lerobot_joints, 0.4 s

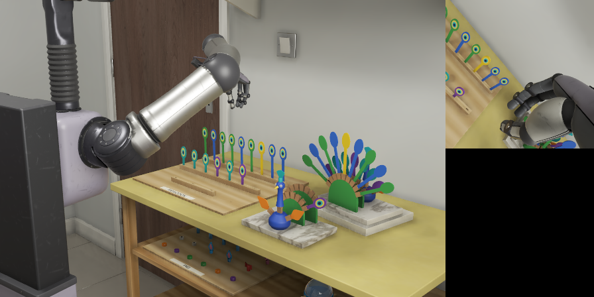R joints 132 34 64 86 -86 -72 59, 581 -111 313, -1 0 -100, 98 -17 -1, 14, tips 13 26 105, 20 52 105, 5 53 105, -8 34 55. Torso joints 732. Base. Camera -810 -1106 660, 77 58 -27, 60 -80 -1
{"j1.pos": 132.3, "j2.pos": 33.9, "j3.pos": 63.6, "j4.pos": 85.9, "j5.pos": -86.5, "j6.pos": -72.3, "j7.pos": 58.7, "grip.pos": 17, "thumb_x.pos": 12.7, "thumb_y.pos": 26.0, "thumb_z.pos": 104.6, "index_x.pos": 20.2, "index_y.pos": 52.3, "index_z.pos": 105.0, "middle_x.pos": 5.0, "middle_y.pos": 52.8, "middle_z.pos": 105.0, "ring_x.pos": -8.3, "ring_y.pos": 33.7, "ring_z.pos": 55.4, "t1.pos": 731.5, "forward.pos": 0.0, "left.pos": 0.0, "turn_left.pos": 0.0}

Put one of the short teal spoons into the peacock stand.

{"j1.pos": 129.1, "j2.pos": 35.3, "j3.pos": 59.0, "j4.pos": 92.2, "j5.pos": -92.2, "j6.pos": -65.8, "j7.pos": 65.4, "grip.pos": 17, "thumb_x.pos": 12.8, "thumb_y.pos": 25.8, "thumb_z.pos": 103.8, "index_x.pos": 19.3, "index_y.pos": 52.6, "index_z.pos": 105.0, "middle_x.pos": 5.0, "middle_y.pos": 52.2, "middle_z.pos": 104.7, "ring_x.pos": -8.3, "ring_y.pos": 33.8, "ring_z.pos": 54.9, "t1.pos": 731.5, "forward.pos": 0.0, "left.pos": 0.0, "turn_left.pos": 0.0}
